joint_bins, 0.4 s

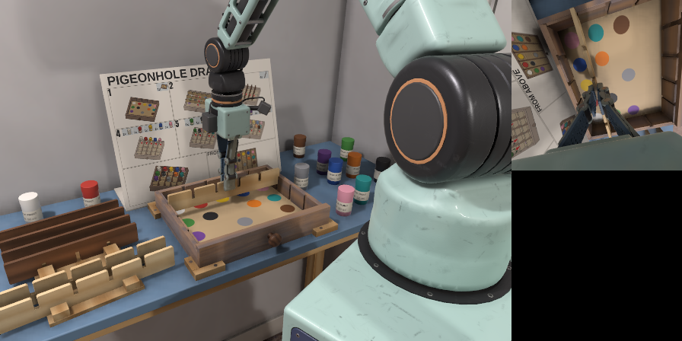R joints 33 47 15 96 -17 38 -80, 517 -199 67, 1 0 -100, -94 33 -1, 5. Torso joints 405. Camera -44 377 489, 57 -69 -44, -76 -65 2

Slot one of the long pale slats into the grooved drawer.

126 136 126 126 126 122 130 0 128
